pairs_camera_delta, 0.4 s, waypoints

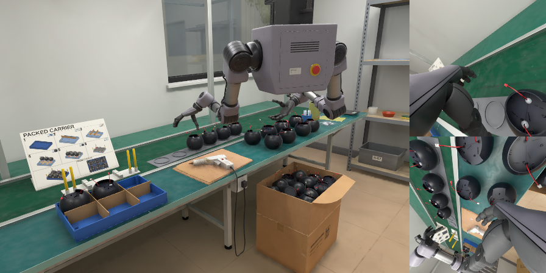R 424 -172 1704, -94 -3 -34, -13 96 25, 88, tips 15 -5 124, 25 98 125, 5 98 126, -15 98 122, -38 95 107. L -113 -54 1704, -10 98 15, 98 12 -18, 96, tips 15 24 117, 27 -118 116, 5 -119 117, -17 -119 114, -42 -114 95. Base. Camera 605, -4 -95 -29

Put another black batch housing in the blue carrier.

R: position x=-1 y=+1 z=-1 rotation rx=-0.1 ry=-0.1 rz=+0.1 grip=+1 thumb thumb_x=+0 thumb_y=+0 thumb_z=+0 index index_x=+0 index_y=+0 index_z=+0 middle middle_x=+0 middle_y=+0 middle_z=+0 ring ring_x=+0 ring_y=+0 ring_z=+0 little little_x=+0 little_y=+1 little_z=-1 | L: position x=-1 y=+0 z=-1 rotation rx=+0.2 ry=+0.0 rz=+0.0 thumb thumb_x=+1 thumb_y=+1 thumb_z=+0 index index_x=+0 index_y=+0 index_z=-1 middle middle_x=+0 middle_y=+0 middle_z=+0 ring ring_x=+0 ring_y=+0 ring_z=+1 little little_x=+0 little_y=+0 little_z=+0 | base forward=+10 left=-17 turn_left=-3.9
